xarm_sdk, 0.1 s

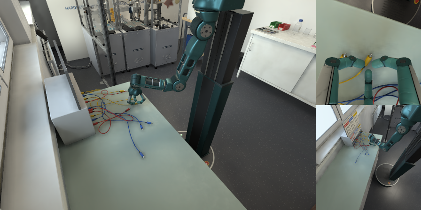R 401 -197 15, 0 0 -100, 24 97 0, 19, tips 0 -18 135, 15 9 134, -15 9 134. Base. Camera 753 685 792, -40 -65 -64, -86 50 2
arm.set_servo_cartesian([401.0, -196.9, 14.8, 179.9, 0.3, 166.4])
arm.set_gripper_position(109)
arm.move_thumb(0.0, -18.2, 134.7)
arm.move_index(15.1, 8.7, 134.4)
arm.move_middle(-15.3, 8.8, 134.0)
base.move(0.0, 0.0, 0.0)

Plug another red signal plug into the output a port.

arm.set_servo_cartesian([405.4, -195.9, 35.8, 179.9, -2.8, 169.9])
arm.set_gripper_position(57)
arm.move_thumb(0.0, -12.2, 132.7)
arm.move_index(8.1, 4.7, 130.4)
arm.move_middle(-8.3, 4.8, 131.1)
